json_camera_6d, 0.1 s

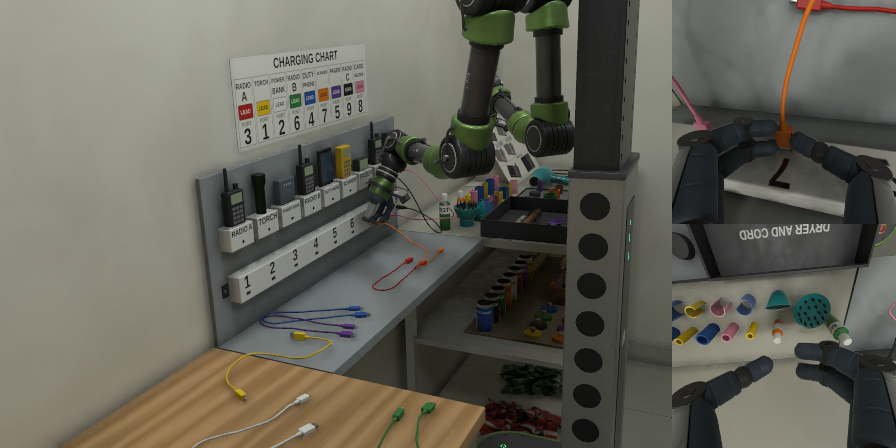R 463 -221 2249, -14 92 37, -48 26 -84, 21, tips 0 -19 129, 12 19 131, -12 19 131. L 112 0 1981, -12 83 55, -57 40 -72, 11, tips 0 14 128, 12 -15 130, -12 -13 131. Base. Camera 646, -6 -96 -27
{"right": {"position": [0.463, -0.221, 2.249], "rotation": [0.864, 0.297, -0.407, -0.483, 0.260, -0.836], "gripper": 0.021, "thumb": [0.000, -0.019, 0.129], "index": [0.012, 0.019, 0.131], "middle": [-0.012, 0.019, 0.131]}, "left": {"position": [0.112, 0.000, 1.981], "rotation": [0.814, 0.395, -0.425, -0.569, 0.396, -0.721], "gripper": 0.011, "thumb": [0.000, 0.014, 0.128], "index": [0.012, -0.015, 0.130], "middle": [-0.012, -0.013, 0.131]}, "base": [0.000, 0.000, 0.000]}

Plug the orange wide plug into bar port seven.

{"right": {"position": [0.463, -0.221, 2.249], "rotation": [0.864, 0.297, -0.407, -0.483, 0.261, -0.836], "gripper": 0.021, "thumb": [0.000, -0.019, 0.129], "index": [0.012, 0.019, 0.130], "middle": [-0.012, 0.019, 0.131]}, "left": {"position": [0.109, -0.001, 1.983], "rotation": [0.802, 0.403, -0.441, -0.577, 0.333, -0.746], "gripper": 0.000, "thumb": [0.000, 0.008, 0.125], "index": [0.012, -0.008, 0.126], "middle": [-0.012, -0.008, 0.128]}, "base": [0.000, 0.000, 0.000]}
